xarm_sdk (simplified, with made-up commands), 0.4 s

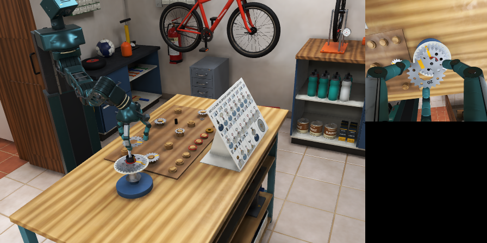R 681 38 214, 0 0 -100, -19 -98 0, 79, tips 0 -47 152, 41 24 152, -41 24 152. Base. Camera 1764 -381 849, -77 46 -45, 54 84 -7
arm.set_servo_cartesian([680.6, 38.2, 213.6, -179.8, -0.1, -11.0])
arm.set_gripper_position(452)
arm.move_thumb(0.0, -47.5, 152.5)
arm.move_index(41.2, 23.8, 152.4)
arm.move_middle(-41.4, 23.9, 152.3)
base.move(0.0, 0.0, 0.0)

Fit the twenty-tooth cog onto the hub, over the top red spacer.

arm.set_servo_cartesian([681.4, 14.9, 219.8, -179.9, -0.2, -10.8])
arm.set_gripper_position(367)
arm.move_thumb(0.0, -44.4, 151.8)
arm.move_index(36.3, 22.8, 151.5)
arm.move_middle(-36.4, 21.2, 151.6)
base.move(-0.2, 0.0, 0.0)
